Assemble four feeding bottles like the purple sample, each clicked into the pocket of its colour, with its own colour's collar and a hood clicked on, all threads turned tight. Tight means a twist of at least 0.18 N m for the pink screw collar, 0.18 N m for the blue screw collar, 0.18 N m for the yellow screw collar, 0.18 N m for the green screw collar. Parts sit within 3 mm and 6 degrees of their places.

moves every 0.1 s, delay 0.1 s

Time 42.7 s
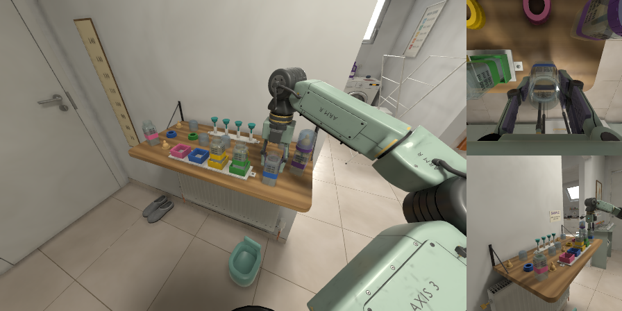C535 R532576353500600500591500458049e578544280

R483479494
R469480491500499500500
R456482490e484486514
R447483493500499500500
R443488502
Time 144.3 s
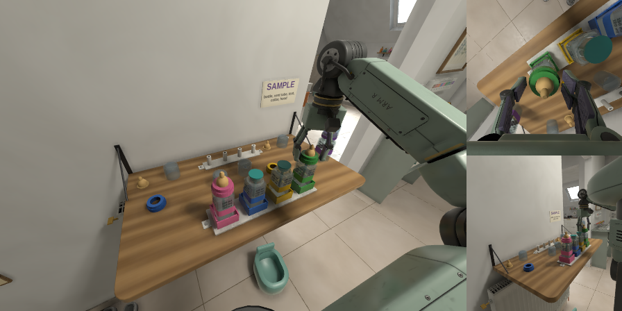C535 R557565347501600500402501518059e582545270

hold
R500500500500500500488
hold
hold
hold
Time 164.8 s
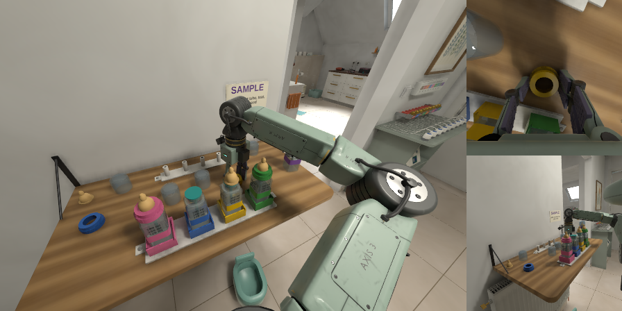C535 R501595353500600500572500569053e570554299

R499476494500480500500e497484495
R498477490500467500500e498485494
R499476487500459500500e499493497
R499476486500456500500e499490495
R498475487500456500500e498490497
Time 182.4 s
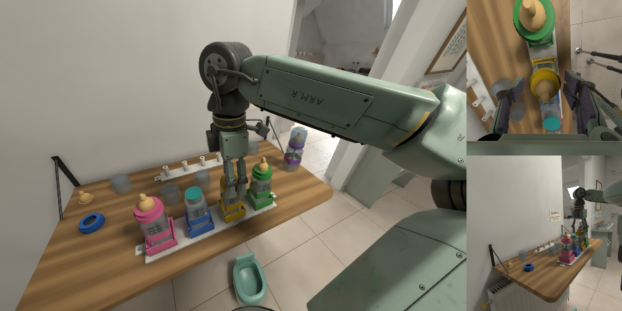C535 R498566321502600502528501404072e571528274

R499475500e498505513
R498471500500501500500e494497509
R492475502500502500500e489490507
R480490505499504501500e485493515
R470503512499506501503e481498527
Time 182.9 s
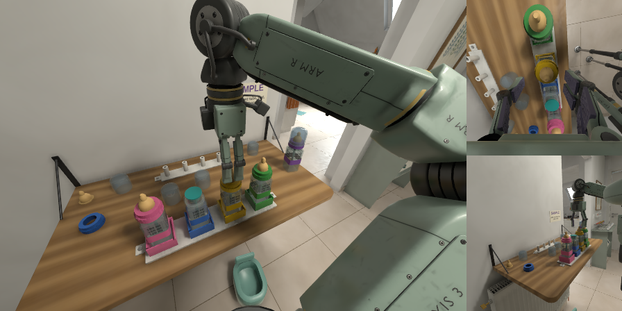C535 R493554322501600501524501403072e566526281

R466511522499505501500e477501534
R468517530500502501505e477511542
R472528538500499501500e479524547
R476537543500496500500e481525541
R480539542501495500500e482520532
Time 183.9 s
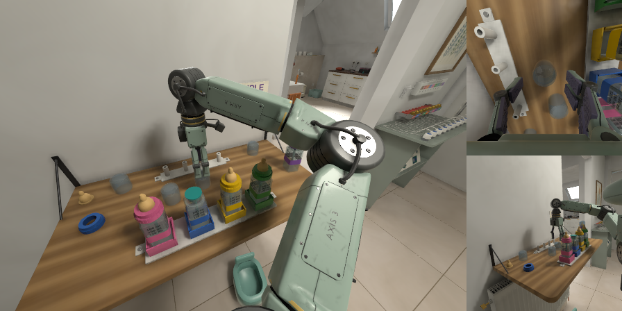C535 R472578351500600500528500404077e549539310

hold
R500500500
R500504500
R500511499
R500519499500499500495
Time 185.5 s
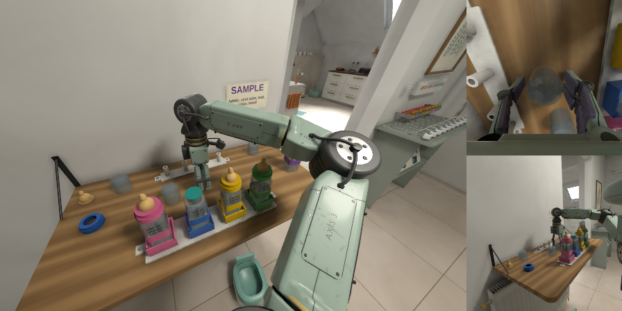C535 R472593351500600500528500404066e552545311

hold
hold
hold
hold
hold
R501489499
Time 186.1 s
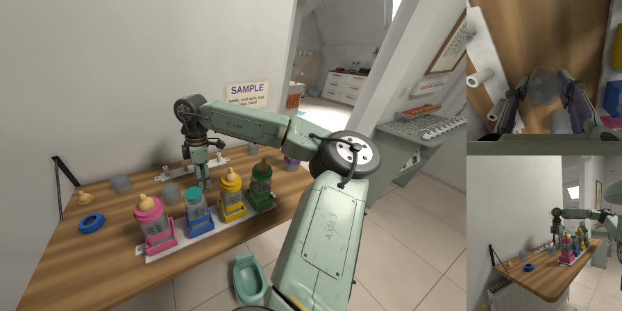C535 R472593351500600500528500404053e552545311

R503476496e500493496
R509464488e504488490
R515458481e510484483
R519452476e511481478
R521448475e510480477
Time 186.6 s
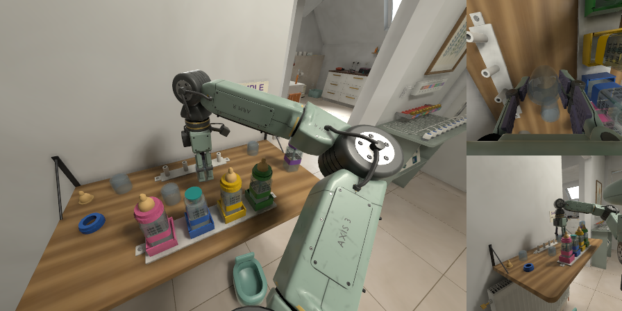C535 R478573343500600501528501404053e556538304

R521448475e508481478
R521450474e507482478
R522455472e508486478
R523466473
R525480474
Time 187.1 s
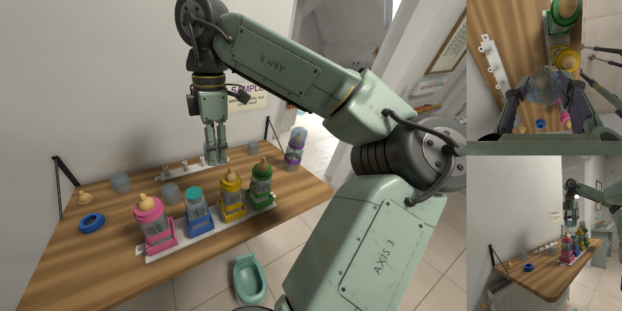C535 R490548328499600501528501404053e561530292

R524494476e519499474
R516509484e517504481
R508520492
R504525498
R501522500
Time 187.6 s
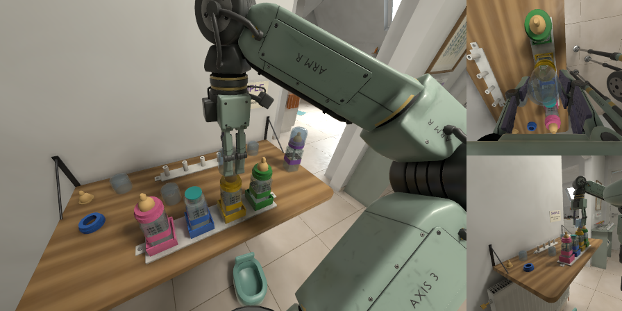C535 R497553321500600500528500404053e569533283

R500512499
R500503500
hold
hold
R500501500
R500502500
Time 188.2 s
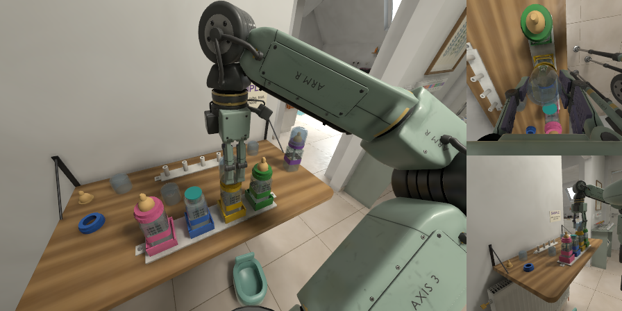C535 R497557321500600500528500404053e570534283

R501503500
R501503500
R500503500
R500503500
R500503500
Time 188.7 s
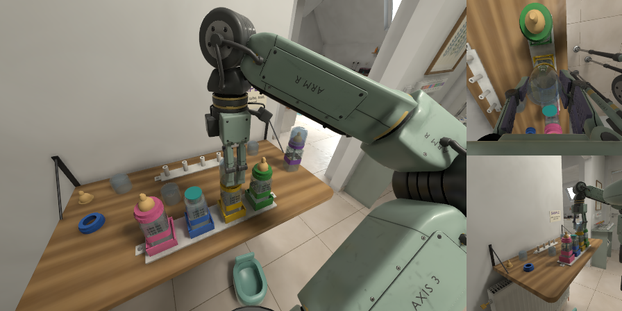C535 R498558321500600500528500404054e571535283

R500501500
hold
hold
R500502500500500500490
R500505500
R500506500
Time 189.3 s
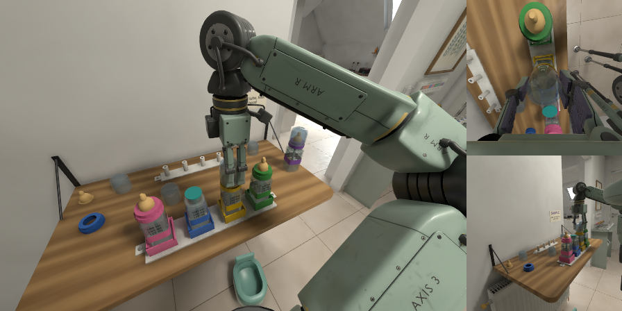C535 R498559321500600500528500404053e571535283

R500506500
R500507501
R500510501
R500512502
R500514502
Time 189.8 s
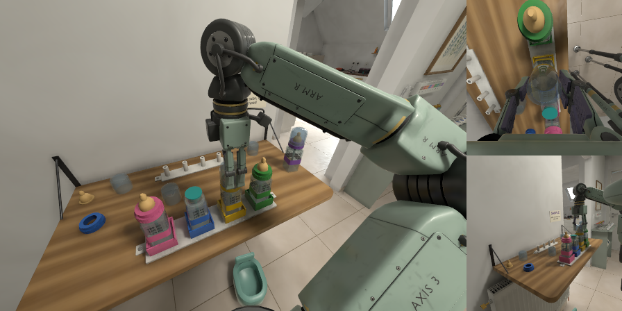C535 R498560321500600500528500404053e572536284

hold
hold
hold
R500510502
R500507501
R500504501
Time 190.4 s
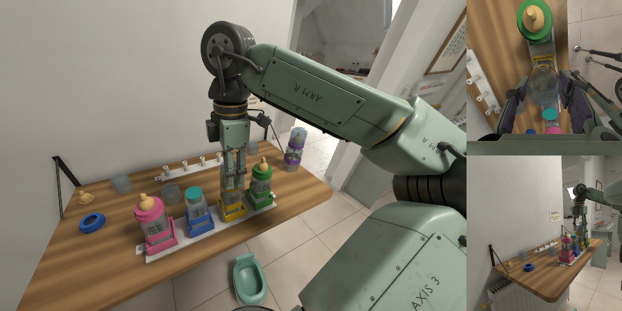C535 R498561321500600500528500404053e572536284

R500502500500499500519
hold
hold
R500499500
hold
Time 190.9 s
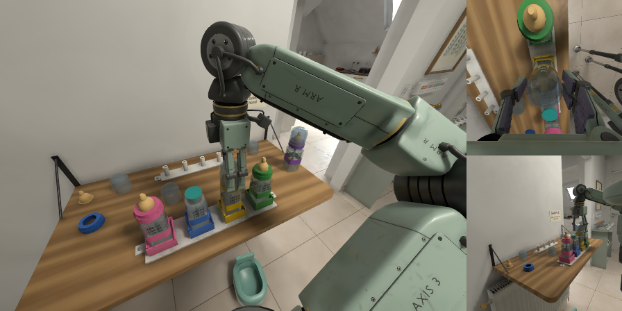C535 R498561321500600500529500404072e572536283

hold
R500498500e499501502
R500489500e497497502
R501478500e494491501
R502471502e492488500
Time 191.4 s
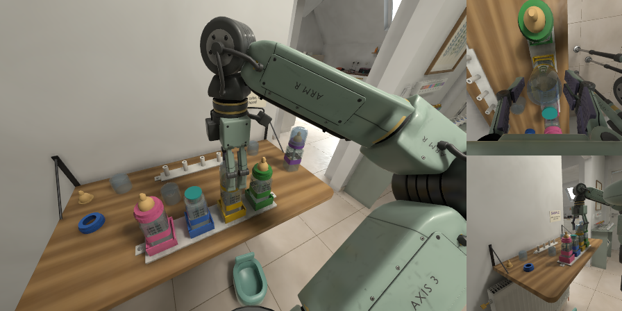C535 R498558321500600500529500404072e570534283

R506470506e491487498
R514476516500499500500e494487493
R520485526500498500500e496489491
R520498536500498500500e496496501
R516509544501499499503e495504514
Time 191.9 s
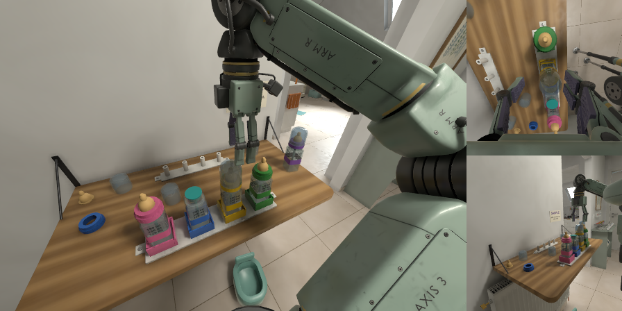C535 R504545329499600500531500405072e567529282

R513519552
R511526556500500500503
R512527556500501500500
R513527557
R513527557
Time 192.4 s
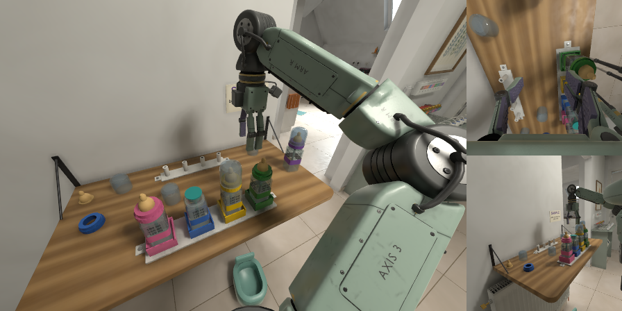C535 R512556358499600499531499405076e562535296

R513527557502501499500
R512527557502501499503e481518529
R512527556
R511526553501501500500
R510523548
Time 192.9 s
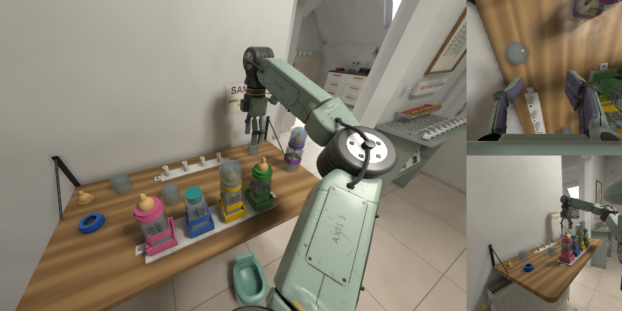C535 R519570388500600499529499404079e549543313

R508520535
R504516520
R502509510
hold
hold
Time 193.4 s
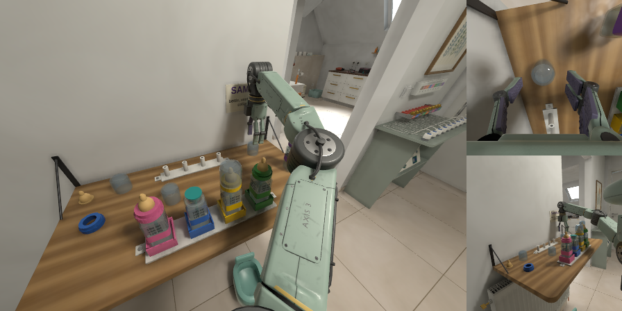C535 R522578401499600500529500404079e542547319

hold
R500509501501501500497
R500518501
R501525501500500500494
R501526501500500500495
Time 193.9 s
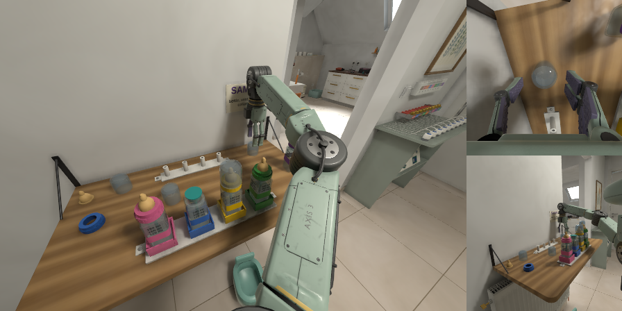C535 R522583401500600501528501404075e545550318

R500523500
R500516500
R500509500
R500504501
hold
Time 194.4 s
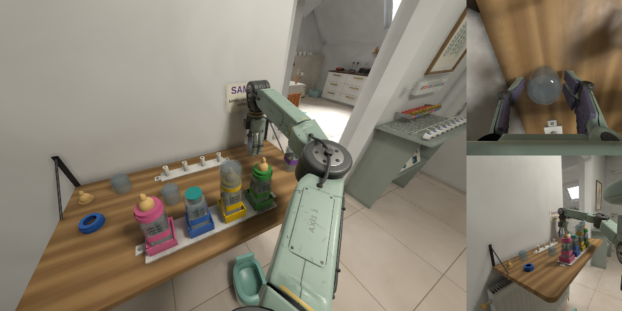C535 R522592402500600501528501404070e548554318

R500500500
R500500500500500500482
hold
hold
hold
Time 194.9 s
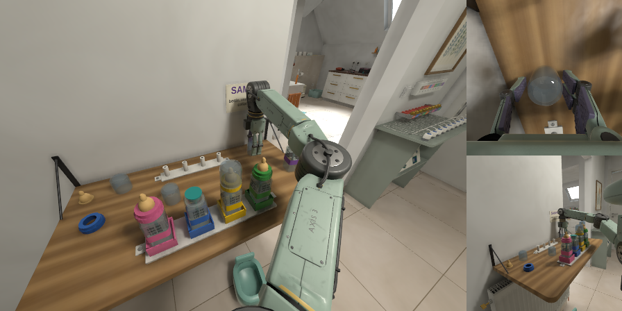C535 R522593402500600501528501404058e548554318

hold
hold
hold
hold
R500490498
R500480494
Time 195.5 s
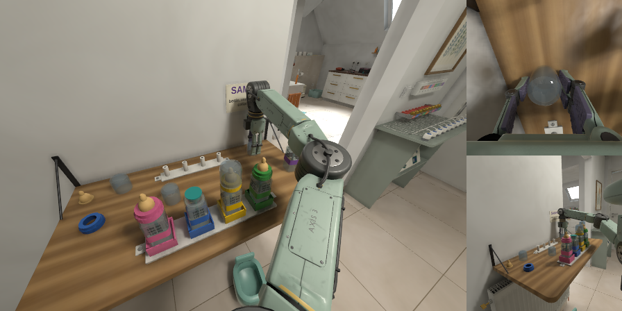C535 R522591401500600501528501404053e548553318

R499476483
R499476470
R499471459
R499468453
R498466450
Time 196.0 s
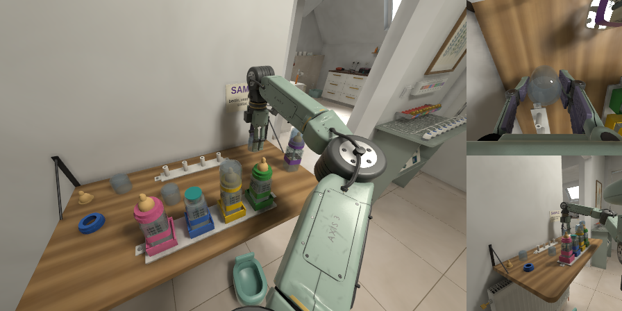C535 R521576384500600502528501404053e558545306

R498466450e519485472
R498466450e516486473
R498466449
R498466450
R498465451
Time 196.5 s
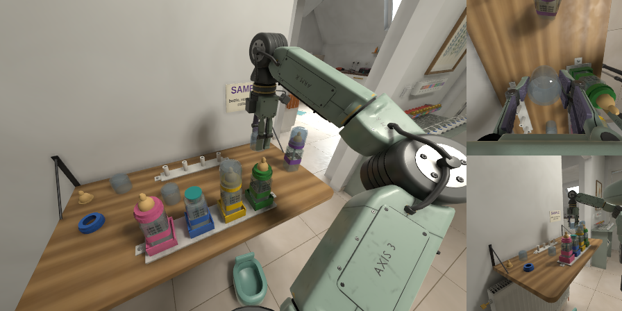C535 R520557357500600502528502404053e567536290

R498467452
R499473453499500501500e508484468
R499485458e509489470
R499497465
R499511478498499500500
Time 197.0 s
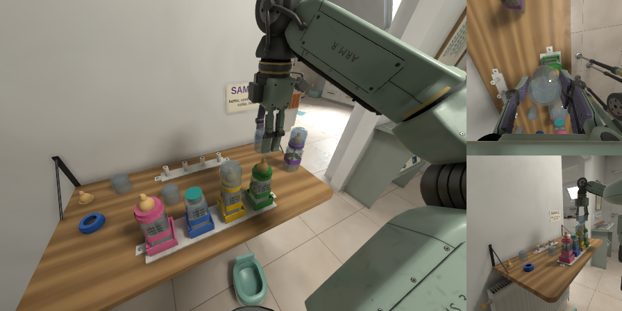C535 R519547334500600502528502404053e572530274

R499521489
R500523496499500500500
R500519499
R500511500
hold
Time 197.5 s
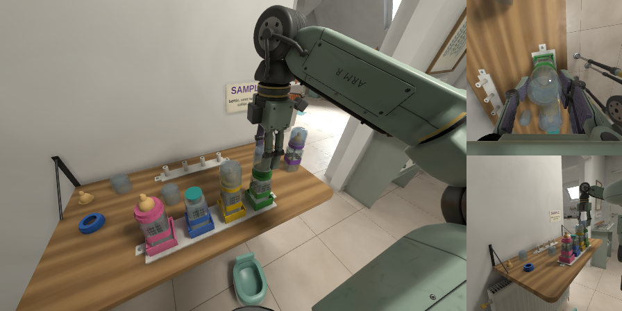C535 R519557331500600501528501404053e576534271

hold
hold
R500501500
R500502500499500500500
R501503500
R500503500
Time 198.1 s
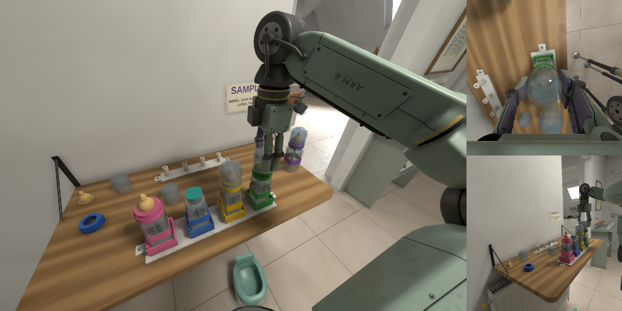C535 R519557331500600500528500404054e576534272

R500503500
R500503500
hold
R500501500
hold
